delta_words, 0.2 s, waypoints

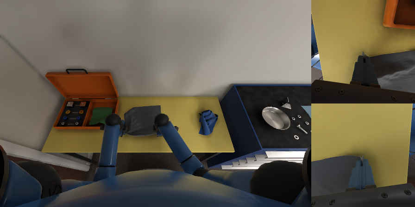R 32 837 303, 0 100 7, 1 7 -100, 3. L -221 837 302, 0 100 7, 11 -7 99, 3. Base. Head 0 57. Camera 887, 0 84 54, 100 0 0

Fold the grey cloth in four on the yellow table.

R down 8 near 18 tipaway 2 open 3 L down 8 near 18 tipaway 2 open 2 B500500500
